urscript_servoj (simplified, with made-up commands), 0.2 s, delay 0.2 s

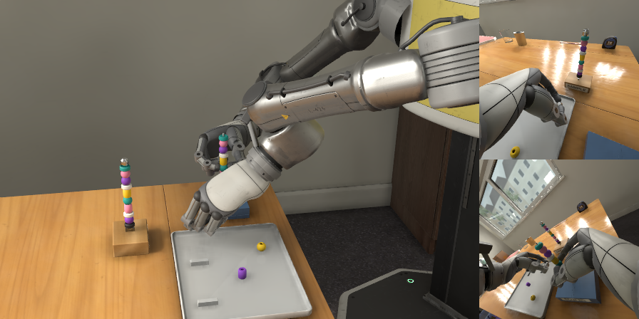R joints 8 51 -42 130 -19 -36 144, 549 -141 84, 42 87 -28, 90 -43 0, 3, tips 17 36 122, 19 64 123, 7 47 75, -11 44 66. L joints 94 34 -98 98 -137 54 -45, 649 -60 39, 14 -49 -86, -96 -28 0, 0, tips 18 -39 122, 19 -63 123, 7 -48 73, -11 -43 65. Torso joints 529. Base. Camera 1131 807 617, -50 -76 -42, -84 55 0
right: servoj([0.1448, 0.8950, -0.7335, 2.2672, -0.3330, -0.6277, 2.5077])
right: rq_move(248)
right: set_thumb([0.017, 0.036, 0.122])
right: set_index([0.019, 0.064, 0.123])
right: set_middle([0.007, 0.047, 0.075])
right: set_ring([-0.011, 0.044, 0.066])
left: servoj([1.6456, 0.5941, -1.7056, 1.7087, -2.3868, 0.9374, -0.7928])
left: rq_move(254)
left: set_thumb([0.018, -0.039, 0.122])
left: set_index([0.019, -0.063, 0.123])
left: set_middle([0.007, -0.048, 0.073])
left: set_ring([-0.011, -0.043, 0.065])
set_torso([0.529])
set_base([0.000, 0.000, 0.0000])

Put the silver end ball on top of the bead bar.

right: servoj([0.1457, 0.8955, -0.7337, 2.2676, -0.3319, -0.6288, 2.5076])
right: rq_move(255)
right: set_thumb([0.017, 0.042, 0.120])
right: set_index([0.020, 0.059, 0.121])
right: set_middle([0.007, 0.047, 0.071])
right: set_ring([-0.011, 0.045, 0.062])
left: servoj([1.7905, 0.5938, -1.6462, 1.8484, -2.2567, 1.0861, -0.7314])
left: rq_move(255)
left: set_thumb([0.017, -0.044, 0.120])
left: set_index([0.020, -0.058, 0.121])
left: set_middle([0.007, -0.048, 0.069])
left: set_ring([-0.011, -0.045, 0.061])
set_base([0.000, 0.000, -0.0003])
